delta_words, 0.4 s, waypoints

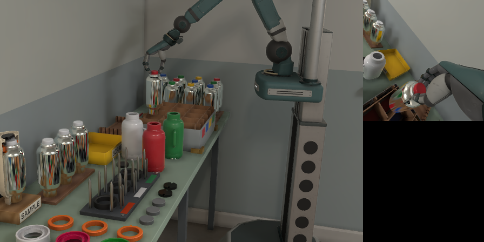R -107 366 2090, -1 100 0, -100 -1 -3, 27, tips 15 25 124, 24 66 125, 6 68 125. Base. Camera 689, 1 27 96, 100 -4 0

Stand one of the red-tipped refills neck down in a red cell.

R left 2 down 71 near 7 tipaway 0 close 15t501518495i498489497m501493497 B500500500
